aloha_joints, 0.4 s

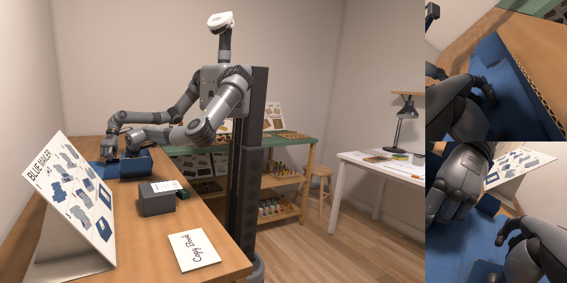R joints 23 30 -22 87 71 -65 -51, 588 -140 35, 6 15 -99, 36 92 16, 27, tips 18 17 107, 27 77 109, 6 44 75, -13 40 66. L joints 40 32 -67 96 62 -48 -21, 477 -54 2, 0 -1 -100, -12 99 -1, 28, tips 17 -16 108, 27 -78 109, 6 -44 75, -13 -40 66. Torso joints 747. Base. Camera 554 1110 452, -37 -89 -25, -93 38 4
[0.705, 0.559, -1.165, 1.680, 1.089, -0.829, -0.370, 0.30, 0.017, -0.016, 0.108, 0.027, -0.078, 0.109, 0.006, -0.044, 0.075, -0.013, -0.040, 0.066, 0.395, 0.523, -0.378, 1.512, 1.232, -1.128, -0.892, 0.28, 0.018, 0.017, 0.107, 0.027, 0.077, 0.109, 0.006, 0.044, 0.075, -0.013, 0.040, 0.066, 0.747, 0.000, 0.000, 0.000]

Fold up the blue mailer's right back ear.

[0.702, 0.534, -1.185, 1.634, 1.078, -0.819, -0.380, 0.31, 0.016, -0.018, 0.110, 0.027, -0.084, 0.113, 0.006, -0.044, 0.075, -0.013, -0.040, 0.066, 0.388, 0.481, -0.405, 1.463, 1.182, -1.054, -0.872, 0.30, 0.017, 0.014, 0.108, 0.027, 0.076, 0.109, 0.006, 0.044, 0.075, -0.013, 0.040, 0.066, 0.746, 0.000, 0.000, -0.001]
